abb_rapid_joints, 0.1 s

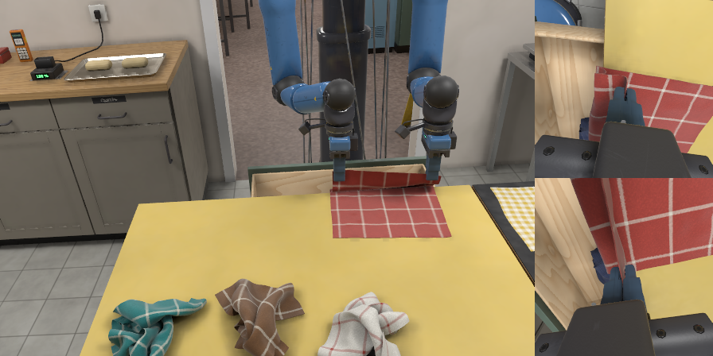R joints -23 3 111 -1 -111 -64, 426 -77 858, 6 0 -100, 100 -7 6, 6. L joints -9 4 111 -1 -112 95, 449 158 859, 5 0 -100, 100 -7 5, 2. Torso joints 681. Base. Camera 1492 -210 1547, -84 -4 -54, -1 100 -7
T_ROB_R: MoveAbsJ [-22.6,3.1,111.0,-1.3,-111.2,-63.7], vmax, fine, tool0;
T_ROB_R: g_MoveTo 5.6;
T_ROB_L: MoveAbsJ [-9.3,3.6,110.7,-0.7,-111.7,95.0], vmax, fine, tool0;
T_ROB_L: g_MoveTo 1.9;
Set_torso [680.8];
Set_base [0.0,0.0,0.0];

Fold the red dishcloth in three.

T_ROB_R: MoveAbsJ [-21.5,5.1,107.5,-0.5,-111.5,-64.4], vmax, fine, tool0;
T_ROB_R: g_MoveTo 0.0;
T_ROB_L: MoveAbsJ [-9.0,6.1,106.4,-0.3,-111.8,94.8], vmax, fine, tool0;
T_ROB_L: g_MoveTo 0.0;
